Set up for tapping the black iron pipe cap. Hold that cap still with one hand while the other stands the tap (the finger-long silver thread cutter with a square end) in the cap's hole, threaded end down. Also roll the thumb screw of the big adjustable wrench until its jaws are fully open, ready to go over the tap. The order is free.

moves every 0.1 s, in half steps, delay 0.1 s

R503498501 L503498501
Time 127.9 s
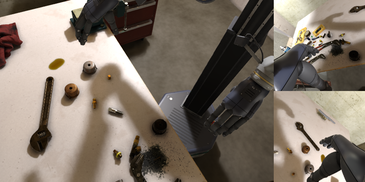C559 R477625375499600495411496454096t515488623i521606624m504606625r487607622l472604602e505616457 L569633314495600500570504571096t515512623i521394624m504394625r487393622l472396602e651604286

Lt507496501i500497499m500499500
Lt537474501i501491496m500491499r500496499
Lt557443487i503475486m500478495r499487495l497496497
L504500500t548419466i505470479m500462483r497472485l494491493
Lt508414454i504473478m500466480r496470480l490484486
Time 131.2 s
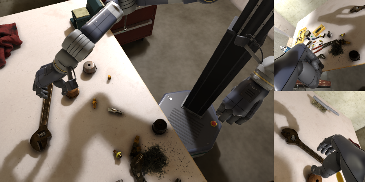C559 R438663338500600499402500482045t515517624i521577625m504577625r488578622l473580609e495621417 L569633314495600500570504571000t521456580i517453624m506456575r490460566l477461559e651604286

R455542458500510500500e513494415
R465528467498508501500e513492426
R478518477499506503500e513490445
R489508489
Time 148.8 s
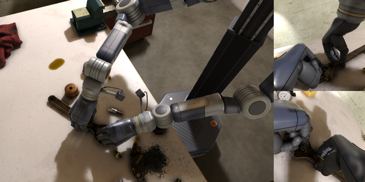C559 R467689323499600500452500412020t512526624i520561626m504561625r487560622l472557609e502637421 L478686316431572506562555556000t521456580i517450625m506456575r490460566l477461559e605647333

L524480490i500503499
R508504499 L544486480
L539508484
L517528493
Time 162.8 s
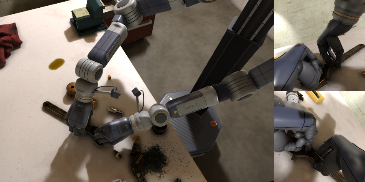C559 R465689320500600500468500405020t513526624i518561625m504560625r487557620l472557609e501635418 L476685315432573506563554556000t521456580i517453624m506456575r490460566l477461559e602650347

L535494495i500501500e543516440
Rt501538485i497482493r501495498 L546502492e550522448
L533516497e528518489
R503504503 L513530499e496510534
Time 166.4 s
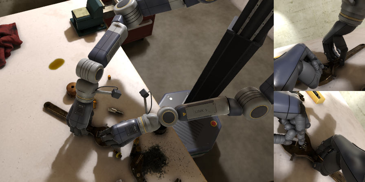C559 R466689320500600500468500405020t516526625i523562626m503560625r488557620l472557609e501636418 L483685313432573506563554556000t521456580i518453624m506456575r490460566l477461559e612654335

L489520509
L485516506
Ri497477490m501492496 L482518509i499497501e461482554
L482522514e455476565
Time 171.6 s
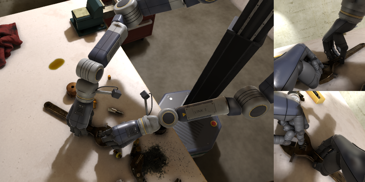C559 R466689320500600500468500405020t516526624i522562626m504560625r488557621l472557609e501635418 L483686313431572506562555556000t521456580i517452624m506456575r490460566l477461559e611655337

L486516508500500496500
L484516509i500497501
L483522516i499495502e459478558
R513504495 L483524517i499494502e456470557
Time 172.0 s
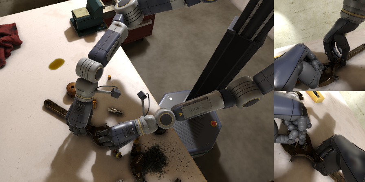C559 R465689321499600500467500406020t515526624i522562626m504560625r488557621l472557609e501635418 L480686312431572506561555557000t521456580i518458622m506456575r490460566l477461559e605653345

L483526528i498491504e460466546
Ri499477491m501491496r500498499 L491522525500504494500e480482525
L501512513i499493502e503504501
R513504495 L507506508
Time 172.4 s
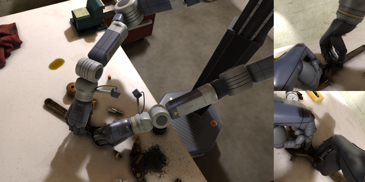C559 R465689321500600500467500406020t516526624i522563626m504560625r488557620l472557609e501635418 L476686315431572506562555556000t521456580i517451625m506456575r490460566l477461559e598647353

L507490501500498500500i500499500e518516475
L506478493i500503499e518510460
L504476499i500501500e518504448
L515492505502502499500i500502500e526506442
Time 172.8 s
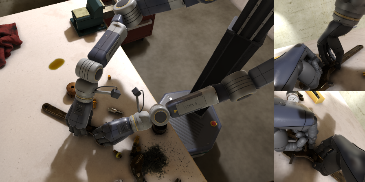C559 R465689320500600499468500405020t516526624i525562626m504560625r488558621l472557609e501635418 L476685315432573505562555556000t521456580i517448626m506456575r490460566l477461559e602650347

L534500499i501503499
R505504502 L546502492
L535516495
L513530499i500501500
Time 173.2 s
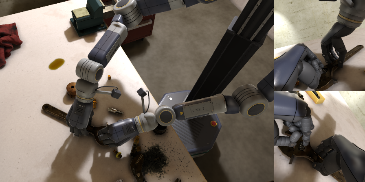C559 R466689320500600499468500405020t516526624i525562626m504560625r488558621l472557609e501635418 L482684314432573506563554556000t521456580i517452625m506456575r490460566l477461559e611654335

L495526504
L487520510
L480520508499500496500i499498501
L477522513
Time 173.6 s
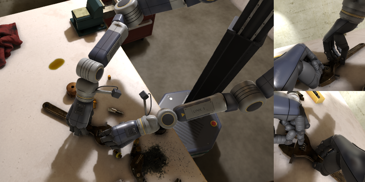C559 R466689321500600500468500405020t516526624i525562626m504560625r488558621l472557609e501635418 L482686313431572506562555556000t521456580i518455623m506456575r490460566l477461559e608654342

L478524520i499494502
L482522525i499494502
L494514517502502495500i499495502
L504504509
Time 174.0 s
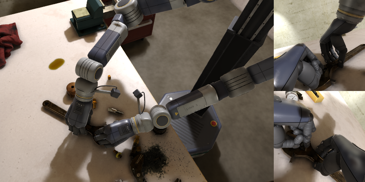C559 R465689321500600500467499406020t515526624i525562626m504560625r488558620l472557609e501635418 L477686314431572505562555556000t521457580i518455624m506456575r490460566l477461559e599648352

Ri495479492 L509490501499500498500i499496501
R512504497 L508482499i499497501
L509482501e524506443
L527492498i500499500e539512435
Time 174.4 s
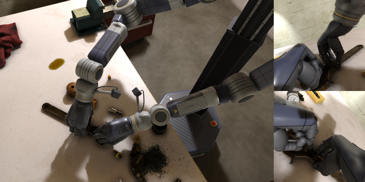C559 R466689320500600499468500405020t514526624i522562626m504560625r488558621l472557609e501635418 L476684315432573505563555556000t521456580i517451625m506456575r490460566l477461559e603651346

L544498491i500502499e552518440
L539500495502502499500e541514462
L520500501i500502499e516504485
Li500503499
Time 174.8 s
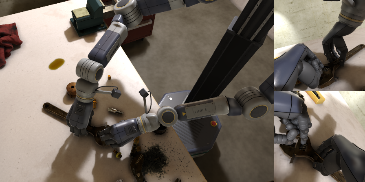C559 R466689320500600499468500405020t514526624i521562626m504560625r488558621l472557609e501635418 L483684313432573506563554556000t521456580i517451624m506456575r490460566l477461559e612654334

hold
hold
R504504500 L500508496
L499526492i500499500
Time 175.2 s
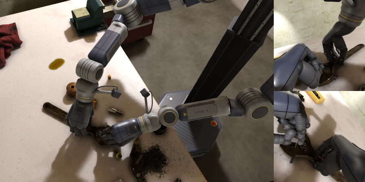C559 R466689320500600499468499405020t514526624i521562626m504560625r488558621l472557609e501635418 L483684314432573506563554556000t521456580i518454624m506456575r490460566l477461559e612654333

L494528496498500501500
L490520506i500499501
L487518510i499496502
L484520513500500496500i499496502
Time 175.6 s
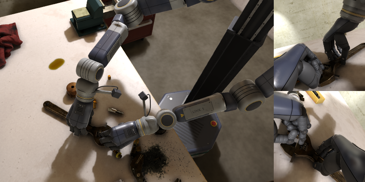C559 R466689321500600500468500405020t514526624i521563626m504560625r488558621l472557609e501635418 L481686312431572506562555556000t521456580i518458622m506456575r490460566l477461559e607654343

L483524516i499493503
L484526519i498490504
L487524527
L496520523i497485506
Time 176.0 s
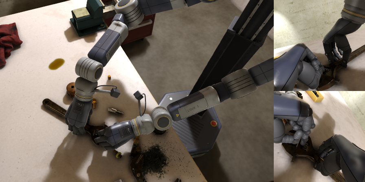C559 R464689322499600500467499406020t513526624i520563626m504561625r488558621l472557609e501635418 L477685312430572506561555557000t521457580i520465619m506456575r490460566l477461559e599647350

L503516518i497483508
L508500503i497486505
R515506494 L506488500i497485505
L506484500e525514455
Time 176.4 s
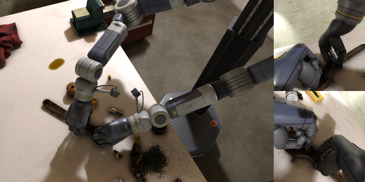C559 R465689321500600499467499406020t513526624i520563626m504560625r488558620l472557609e501635418 L476685315432573506563554556000t521456580i518457623m506456575r490460566l477461559e599648350

L513484499i500500501e529512448
L529494497i501508498e538516444
R507504501 L538498493i501507498e543518446
L538500493500502500500e537514459
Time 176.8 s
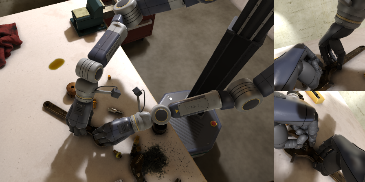C559 R466689320500600499468499405020t514526624i521563626m504560625r488558621l472557609e501635418 L478684314432573506563554556000t521456580i516448626m506456575r490460566l477461559e606651339

L523500497
L508498499
Li500498501
hold
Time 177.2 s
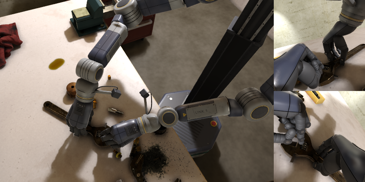C559 R466689320500600499468499405020t514526624i521563626m504560625r488558621l472557609e501635418 L483684313432573506563554556000t521456580i517454624m506456575r490460566l477461559e612654333

Rt504538484i499478491 L504496500
R506502500 L512494497
R504500500 L522490496
R503498503 L535482497
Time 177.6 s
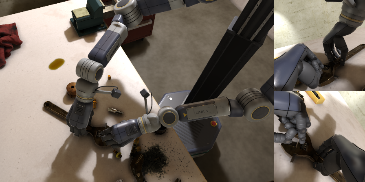C559 R466689320500600499468499405020t513526624i520562626m504560625r488558621l472557609e501635418 L484683313432573506563554556000t521456580i518452625m506456575r490460566l477461559e613654332

R503494503 L551476497
R503488501 L565468495
R503480501 L572460497
R498470501499504503500 L575456500503500501500e568508464
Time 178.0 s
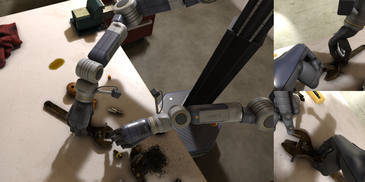C559 R466689320501600500468501405020t513526624i520563626m504561625r488558621l472557609e501635418 L493678312432573506563554556000t521456580i518452625m506456575r490460566l477461559e624657325

R493464503499508503500 L574456502507500501500e563504470
R483468505500516500500 L568464507513500501500
R472476505500522500500 L557472514520498501500
R461484505501528502500 L547484520526496500500
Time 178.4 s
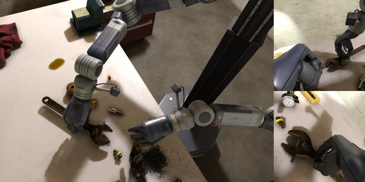C559 R464684321500600500462500408020t513527624i520563626m504561625r488558621l472557609e500633419 L509670312432572510562551559000t521456580i518452625m506456575r490460566l477461559e638659320

R455488505501532502500t503537484m500490495e492484486 L538492526530496501500
R454492508500534500500e493486483 L536496526535496501500
R454494508500536500500e496488480 L536496526535496501500
R455492507501536502500e497488475 L537498528533494502500
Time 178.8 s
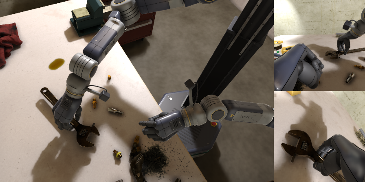C559 R454683322500600500441500419020t513527624i519563626m503561625r488558621l472557609e498630416 L517667318431568523560537571000t521456580i518452625m506456575r490460566l477461559e646663323

R455492507501536502500e498488473 L538500530533494502500
R455492507501534502500e497486471 L538498530535496501500
R454492508501534502500e497484467 L537498528535496501500
R455494507501536502500e500484463 L532498526529496501500
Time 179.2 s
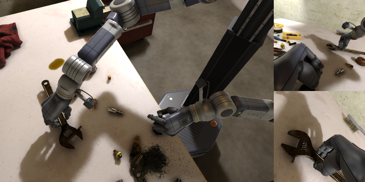C559 R443682323500600500422500438020t512527624i519563626m503561625r488558621l472557609e498628411 L525667325429559537556517581000t521456580i518452625m506456575r490460566l477461559e652667330

R456494509500536500500e501484459 L526498522524496501500
R456494509500534500500e502482456 L521498515517498500500
R460498508501530502500e504482451 L515498509511500500500
R469506504501524502500e509488453 L509500505504500500500
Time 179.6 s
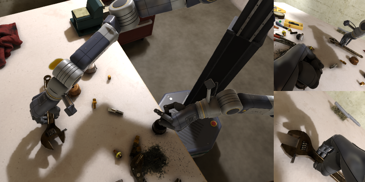C559 R432683325501600500408501461020t512527624i519563626m503561625r488558621l472557609e498625403 L530666330427551546554502584000t521456580i518452625m506456575r490460566l477461559e655670337

R478510504501518502500e510494460
R489514504501512502500e510498470
R497514503e509502479
R503510503e506502487
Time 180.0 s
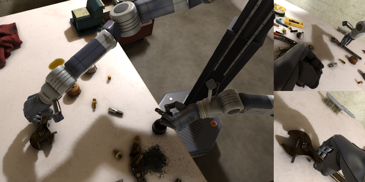C559 R426686326500600500403500475020t512527624i519563626m503561625r488558621l472557609e499624395 L531667330427550547554500584000t521456580i518452625m506456575r490460566l477461559e656670338

R505506502t503527491i500484495m501492497r500498499e504500490
Rt501508498i500495499m500498499r500499500
R505498502500500500500t500499500i500501500m500501500r500501500l500501500
Rt500498500i500502500m500502500r500502500l500503500
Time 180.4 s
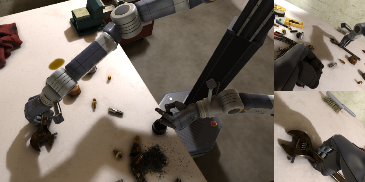C559 R426689326500600500403500475021t512526624i519563626m504561625r487559621l472557609e500624394 L531666330427550547554500584000t521456580i518452625m506456575r490460566l477461559e656670338

Rt500498500i500503500m500503500r500504500l500504500
Rt500497500i500505500m500505500r500506500l500506500
Rt502491499i500513499m500512500r500514500l499517500
Rt502488500i501520498m500515500r500519501l499518501
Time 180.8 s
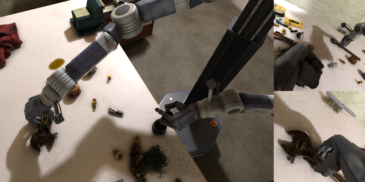C559 R426689326500600500403500475028t512522624i519566626m503565625r487563621l472561609e500624394 L531667330427550547554500584000t521456580i518452625m506456575r490460566l477461559e656670338

Rt502491500m500513500l499516500
R504498500t501496500i501505500l501510499
Ri501498501m501503500
hold
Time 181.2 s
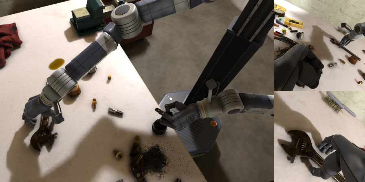C559 R426689326500600500403500475056t515512624i520585625m503580625r487581622l471582610e500624394 L531667330427550547554500584000t521456580i518452625m506456575r490460566l477461559e656670338

R503494501
R503478501t500501500
R503460503
R503438503
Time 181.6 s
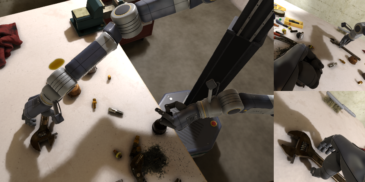C559 R426688326500600500403500475055t515511624i521582626m504582626r487582622l472584609e500624395 L531667330427550547554500584000t521456580i518452625m506456575r490460566l477461559e656670338

R505428502
R504436500
R504456500
R503476501
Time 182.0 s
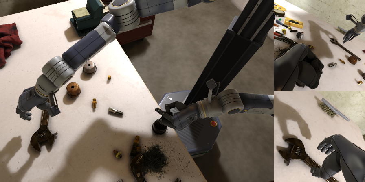C559 R426675326500600500403500475054t515512624i521582626m504582626r487582622l472584609e497619398 L531667330427550547554500584000t521456580i518452625m506456575r490460566l477461559e656670338

hold
hold
hold
Rt500497501i499504501m500494498r500499499
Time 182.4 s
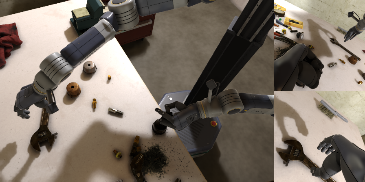C559 R426671326500600500403500475054t515512624i521582626m504582626r487582622l472584609e497618398 L531667330427550547554500584000t521456580i518452625m506456575r490460566l477461559e656670338

Rt500489501i497512501m500478487r501483493l502491500
Rt500481500i495517500m501467469r502463475l504472493
Rt500480498i495517497m502473460r502464457l507456470
Ri497511497m502486469r503479458l505467455
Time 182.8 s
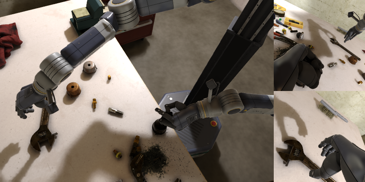C559 R426671326500600500403500475060t515501625i518595627m504557610r487560612l474570608e497618398 L531667330427550547554500584000t521456580i518452625m506456575r490460566l477461559e656670338

Rr502495475l502487463
Rm500498493r500499491l500500484
Rm500500495r500500495l500501494
Rl501501497
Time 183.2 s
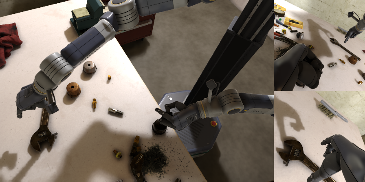C559 R426671326500600500403500475071t515488623i515606624m506543578r491540570l478538563e497618398 L531667330427550547554500584000t521456580i518452625m506456575r490460566l477461559e656670338

Rr500501497
hold
hold
hold
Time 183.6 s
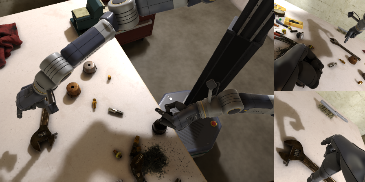C559 R426671326500600500403500475072t515488623i515606624m506544575r490540566l479539560e497618398 L531667330427550547554500584000t521456580i518452625m506456575r490460566l477461559e656670338

hold
hold
hold
R512496508500496500500t500511502i500488502
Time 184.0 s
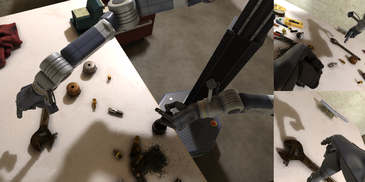C559 R426671326500600500403500475072t515488623i515606624m506544575r490540566l479539560e497618398 L531667330427550547554500584000t521456580i518452625m506456575r490460566l477461559e656670338

R522494517500490500500t501516501i500483499e492502538
R535492533500484500500t500514498i500485496e491514564
R547488546500478500500t500510493i500488486e494520582
R559486556500470500500t500510487i501488485e499522595
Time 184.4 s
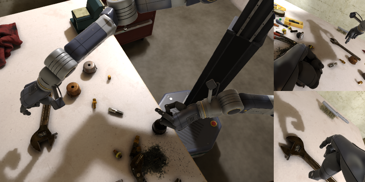C559 R429671328500600500405500470051t515501625i515590624m506544575r490540566l479539560e495620407 L531667330427550547554500584000t521456580i518452625m506456575r490460566l477461559e656670338

R568484561499466498500t501510485i501490489e508522600
R568484563499464498500t501511489i501490496e515520597
R570486560500464500500t501512494i501492499
R573490548500464500500
